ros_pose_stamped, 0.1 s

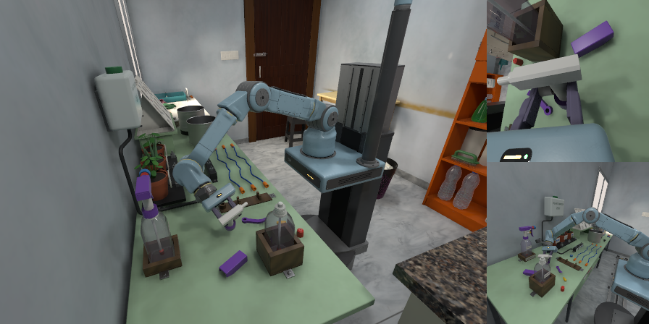R 611 333 72, -37 72 -59, 93 26 -26, 38. Camera 715 845 523, -28 -85 -45, -94 33 -4
pose: {position: {x: 0.6106, y: 0.3335, z: 0.0716}, orientation: {x: -0.586, y: -0.673, z: -0.168, w: 0.419}}
gripper: {position: 0.0380}

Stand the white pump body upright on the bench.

pose: {position: {x: 0.6108, y: 0.3407, z: 0.0723}, orientation: {x: -0.506, y: -0.659, z: -0.272, w: 0.485}}
gripper: {position: 0.0282}
